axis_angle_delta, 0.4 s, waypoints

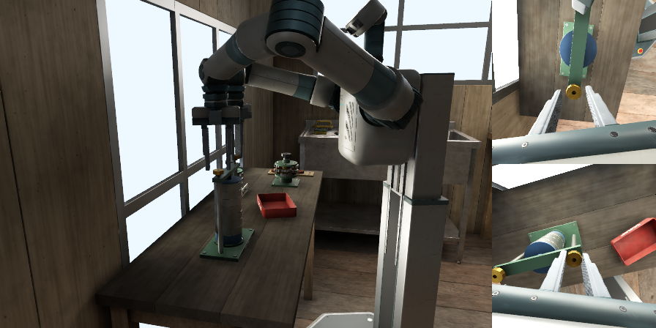R 507 36 1077, 0 0 -100, -62 -78 0, 31. L 554 200 1083, -1 0 -100, -100 2 1, 48. Base. Camera 500 1207 1323, -2 -97 -23, -100 3 -1

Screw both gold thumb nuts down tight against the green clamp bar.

right position: 0.1 0.0 -0.8; gripper: 2.1
left position: -0.1 0.0 -1.7
base: 0.0 0.0 0.0
